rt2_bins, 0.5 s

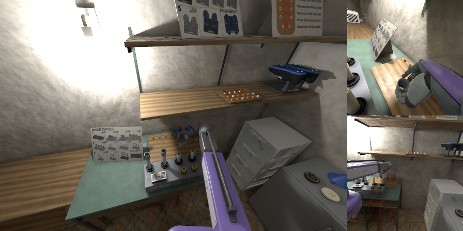R 672 132 183, -28 30 -91, 68 73 3, 33, tips 16 24 122, 24 77 123, 6 65 124, -8 28 65, -17 31 57. Base. Camera 43 174 922, 80 2 -60, 3 -100 0

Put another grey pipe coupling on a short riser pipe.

0 57 138 169 131 125 156 207 127 127 128 128 128 128 128 128 128 128 128 127 128 128 128 128 128 128
